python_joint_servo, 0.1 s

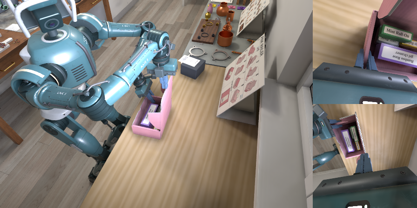R joints 103 17 -83 81 96 -101 -21, 496 -40 278, 9 0 -100, 99 -6 9, 0. L joints 75 35 -102 126 39 -83 95, 400 88 39, 48 -3 -88, -6 -100 0, 9. Torso joints 330. Base. Camera 637 -658 862, -19 65 -74, 97 23 -5
right.servo_j([1.798, 0.294, -1.443, 1.422, 1.676, -1.758, -0.368])
right.gripper.move(0.000)
left.servo_j([1.316, 0.608, -1.781, 2.206, 0.682, -1.447, 1.656])
left.gripper.move(0.009)
torso.move(0.330)
base.move(0.000, 0.000, 0.000)

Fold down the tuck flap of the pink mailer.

right.servo_j([1.772, 0.298, -1.453, 1.432, 1.653, -1.735, -0.367])
right.gripper.move(0.005)
left.servo_j([1.304, 0.607, -1.789, 2.190, 0.684, -1.427, 1.650])
left.gripper.move(0.000)
